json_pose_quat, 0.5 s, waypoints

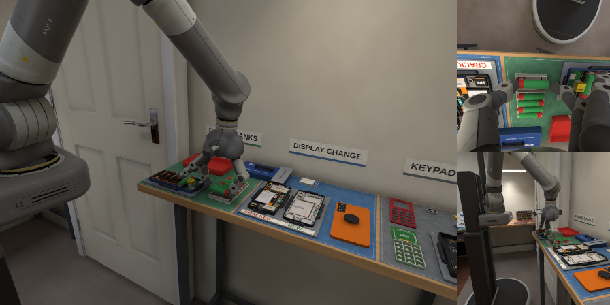R 436 -272 47, -2 9 -100, -15 98 9, 59, tips 0 -42 176, 30 117 164, 0 40 178, -30 117 164. Base. Camera -101 -705 406, 75 56 -35, 61 -79 2
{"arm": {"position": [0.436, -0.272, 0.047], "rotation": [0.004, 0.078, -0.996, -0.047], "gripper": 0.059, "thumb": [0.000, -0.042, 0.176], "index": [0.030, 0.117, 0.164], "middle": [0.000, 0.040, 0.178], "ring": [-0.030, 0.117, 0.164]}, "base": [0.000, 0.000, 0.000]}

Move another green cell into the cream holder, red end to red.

{"arm": {"position": [0.437, -0.276, 0.037], "rotation": [0.004, 0.078, -0.996, -0.042], "gripper": 0.044, "thumb": [0.000, -0.026, 0.173], "index": [0.030, 0.117, 0.163], "middle": [0.000, 0.013, 0.171], "ring": [-0.030, 0.118, 0.163]}}
